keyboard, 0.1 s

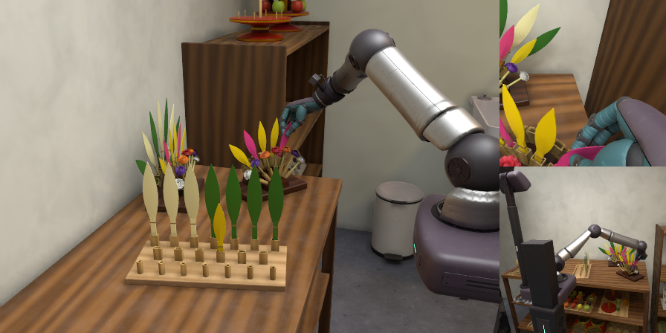R 114 443 1462, -38 89 -26, -68 -8 73, 0, tips 17 43 122, 21 56 123, 5 53 120, -10 40 67, -22 39 60. Base. Camera 619, 0 35 94, 100 1 0

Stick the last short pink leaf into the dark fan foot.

> d1 r4 thumb -1 -11 5 index 1 5 2 middle 0 3 1
